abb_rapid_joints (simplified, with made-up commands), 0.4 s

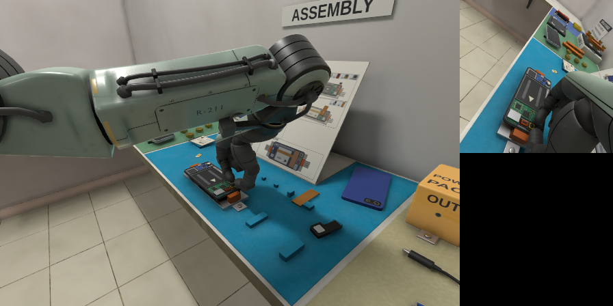R joints -1 14 81 37 -100 -94, 518 124 34, 0 0 -100, -18 98 0, 2, tips 22 42 129, 24 71 131, 8 54 85, -14 49 78. Torso joints 782. Camera 374 -263 301, 29 86 -43, 94 -34 -4
MoveAbsJ [-0.8,14.0,81.4,37.0,-100.0,-94.3], v10, fine, tool0;
g_MoveTo 1.8;
Set_thumb [22.0,41.6,128.9];
Set_index [24.0,71.2,130.9];
Set_middle [8.0,53.7,85.2];
Set_ring [-13.6,48.6,77.7];
Set_torso [781.7];

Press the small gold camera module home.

MoveAbsJ [-1.1,13.8,81.6,37.0,-99.7,-93.8], v10, fine, tool0;
g_MoveTo 0.0;
Set_thumb [22.1,46.8,128.8];
Set_index [25.0,66.1,130.9];
Set_middle [8.0,52.8,90.0];
Set_ring [-13.4,48.5,79.4];
